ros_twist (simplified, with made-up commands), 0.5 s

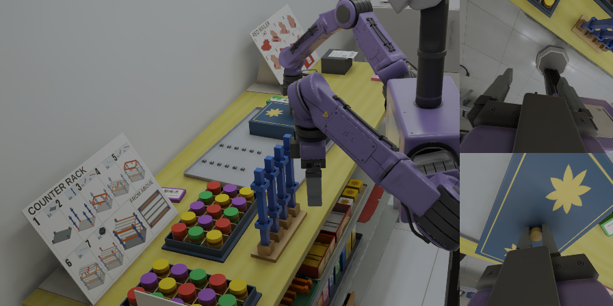R 397 -608 79, -1 1 -100, 37 -93 -1, 25. L 333 301 347, 0 0 -100, -1 -100 0, 94. Base. Camera 327 1344 1035, 15 -86 -49, -99 -11 -11

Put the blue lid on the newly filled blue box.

right_twist: {linear: {x: 0.039, y: 0.101, z: 0.115}, angular: {x: 0.00, y: 0.00, z: 0.29}}
right_gripper: {position: 0.000}
left_twist: {linear: {x: 0.000, y: -0.001, z: 0.000}, angular: {x: 0.00, y: 0.00, z: 0.00}}
left_gripper: {position: 0.094}
cmd_vel: {linear: {x: 0.000, y: 0.000}, angular: {z: 0.000}}
